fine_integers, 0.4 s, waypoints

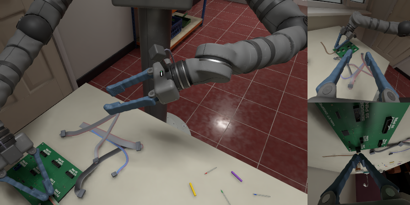R 753 -157 50, 31 57 -76, -90 43 -4, 0. L 567 -8 232, 18 -90 -39, -97 -22 8, 44. Camera 913 159 593, -69 -13 -71, -17 98 -1
75274,-15665,4998,-13422,21005,4438,0,56718,-808,23203,17106,-12942,10535,4402

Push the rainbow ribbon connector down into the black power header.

74982,-15831,3341,-13342,21015,4388,0,56694,-876,23186,17125,-12940,10543,4402
